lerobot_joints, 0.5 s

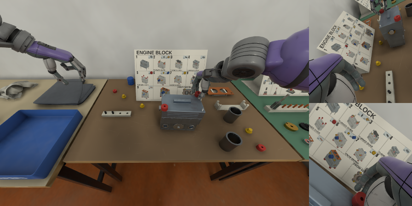R joints 147 57 -119 120 65 -59 68, 532 -190 975, 2 1 -100, 100 8 2, 30, tips 15 24 124, 24 69 126, 6 69 125, -10 40 65. L joints 126 67 -82 83 116 -77 -44, 536 322 1042, 0 0 -100, -50 86 0, 38, tips 15 -21 124, 23 -73 126, 7 -74 125, -10 -40 66. Torso joints 383. Base. Head 0 45. Camera 182 -1 1265, 71 0 -71, 0 -100 0
{"right_j1.pos": 147.1, "right_j2.pos": 57.0, "right_j3.pos": -118.6, "right_j4.pos": 119.9, "right_j5.pos": 64.6, "right_j6.pos": -58.6, "right_j7.pos": 67.5, "right_grip.pos": 31, "right_thumb_x.pos": 14.8, "right_thumb_y.pos": 24.2, "right_thumb_z.pos": 124.3, "right_index_x.pos": 24.2, "right_index_y.pos": 69.0, "right_index_z.pos": 125.6, "right_middle_x.pos": 6.5, "right_middle_y.pos": 69.4, "right_middle_z.pos": 125.4, "right_ring_x.pos": -9.8, "right_ring_y.pos": 40.0, "right_ring_z.pos": 65.5, "left_j1.pos": 126.5, "left_j2.pos": 67.0, "left_j3.pos": -82.3, "left_j4.pos": 82.5, "left_j5.pos": 116.5, "left_j6.pos": -77.1, "left_j7.pos": -43.6, "left_grip.pos": 39, "left_thumb_x.pos": 15.2, "left_thumb_y.pos": -20.6, "left_thumb_z.pos": 124.2, "left_index_x.pos": 23.3, "left_index_y.pos": -73.2, "left_index_z.pos": 125.5, "left_middle_x.pos": 6.7, "left_middle_y.pos": -73.6, "left_middle_z.pos": 125.2, "left_ring_x.pos": -10.0, "left_ring_y.pos": -40.4, "left_ring_z.pos": 65.8, "t1.pos": 383.3, "forward.pos": 0.0, "left.pos": 0.0, "turn_left.pos": 0.0, "pan.pos": 0.0, "tilt.pos": 45.0}

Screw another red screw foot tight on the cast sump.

{"right_j1.pos": 137.2, "right_j2.pos": 61.5, "right_j3.pos": -107.8, "right_j4.pos": 104.1, "right_j5.pos": 106.3, "right_j6.pos": -48.4, "right_j7.pos": -13.0, "right_grip.pos": 31, "right_thumb_x.pos": 15.5, "right_thumb_y.pos": 24.5, "right_thumb_z.pos": 124.3, "right_index_x.pos": 24.2, "right_index_y.pos": 69.0, "right_index_z.pos": 125.6, "right_middle_x.pos": 6.5, "right_middle_y.pos": 69.3, "right_middle_z.pos": 125.4, "right_ring_x.pos": -9.8, "right_ring_y.pos": 39.9, "right_ring_z.pos": 65.3, "left_j1.pos": 126.7, "left_j2.pos": 67.0, "left_j3.pos": -82.2, "left_j4.pos": 82.4, "left_j5.pos": 116.4, "left_j6.pos": -77.3, "left_j7.pos": -43.5, "left_grip.pos": 39, "left_thumb_x.pos": 15.2, "left_thumb_y.pos": -20.6, "left_thumb_z.pos": 124.3, "left_index_x.pos": 23.3, "left_index_y.pos": -73.1, "left_index_z.pos": 125.6, "left_middle_x.pos": 6.7, "left_middle_y.pos": -73.7, "left_middle_z.pos": 125.2, "left_ring_x.pos": -10.0, "left_ring_y.pos": -40.5, "left_ring_z.pos": 65.3, "t1.pos": 381.9, "forward.pos": 0.0, "left.pos": 0.0, "turn_left.pos": 0.0, "pan.pos": 0.0, "tilt.pos": 44.9}
